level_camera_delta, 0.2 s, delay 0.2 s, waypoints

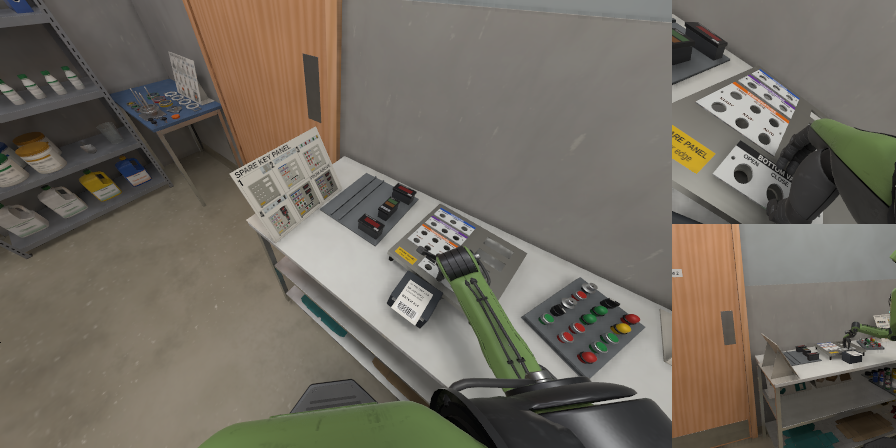R 340 637 338, 1 100 0, 73 -1 68, 38, tips 15 21 124, 24 73 125, 6 75 125, -10 43 56. Base. Camera 721, 0 76 65, 100 0 0

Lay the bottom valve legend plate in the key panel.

R501509499500500500485t501505499i500498500m500496499r500500500 B500500500
